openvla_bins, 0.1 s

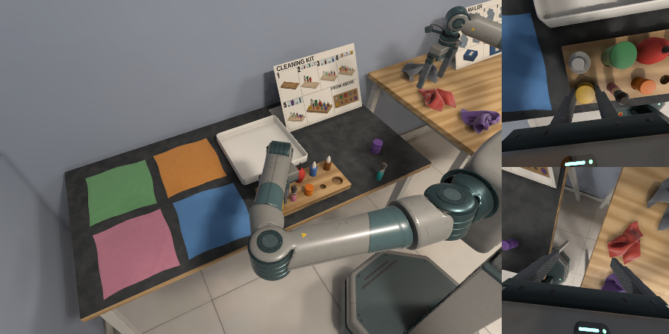R 770 -375 1381, 4 67 75, 83 -44 35, 128. L 97 130 1173, 3 66 75, 90 -34 26, 44. Base. Camera 1810, -4 -66 -75

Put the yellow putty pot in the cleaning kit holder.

128 128 128 128 128 128 255 128 128 128 128 128 128 115 128 128 128
